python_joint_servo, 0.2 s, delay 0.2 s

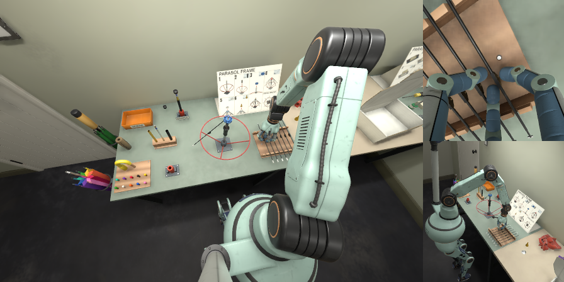R joints 23 45 107 -2 30 -51, 370 -186 33, -18 0 -98, 85 50 -15, 18, tips 0 -17 147, 15 9 147, -15 8 146. Torso joints 283. Base. Camera 35 199 774, 45 -8 -89, -18 -98 0
arm.servo_j([0.395, 0.785, 1.876, -0.033, 0.527, -0.893])
arm.gripper.move(0.018)
arm.move_thumb(0.000, -0.017, 0.147)
arm.move_index(0.015, 0.009, 0.147)
arm.move_middle(-0.015, 0.008, 0.146)
torso.move(0.283)
base.move(0.000, 0.000, 0.000)

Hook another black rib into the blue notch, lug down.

arm.servo_j([0.395, 0.784, 1.876, -0.033, 0.526, -0.893])
arm.gripper.move(0.007)
arm.move_thumb(0.000, -0.011, 0.147)
arm.move_index(0.009, 0.005, 0.147)
arm.move_middle(-0.011, 0.006, 0.146)
